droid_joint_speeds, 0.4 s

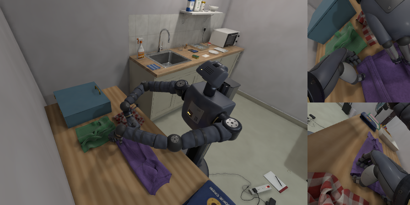R joints 62 54 -69 97 114 -71 -69, 467 -175 818, -2 12 -99, -20 97 12, 36, tips 15 22 124, 21 72 125, 4 73 125, -12 73 122, -27 75 109. L joints 80 -11 -84 37 96 -60 -36, 612 -156 818, -2 10 -99, -21 97 10, 36, tips 15 -21 124, 21 -72 126, 4 -72 125, -13 -73 122, -27 -75 109. Torso joints 599. Base. Camera 759 486 1690, -42 -66 -62, -88 47 9

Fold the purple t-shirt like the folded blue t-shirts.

[0.00, -0.01, 0.00, -0.01, 0.00, 0.00, 0.00, 0.67, 0.000, 0.009, 0.002, 0.000, -0.009, 0.000, 0.000, -0.013, 0.000, 0.000, -0.010, 0.000, 0.000, -0.011, 0.000, -0.01, -0.01, 0.00, -0.02, 0.00, 0.00, -0.02, 0.67, 0.000, -0.011, 0.000, 0.000, 0.010, 0.000, 0.000, 0.009, 0.001, 0.000, 0.011, 0.000, 0.000, 0.008, 0.000, -0.001, 0.000, 0.000, 0.000]
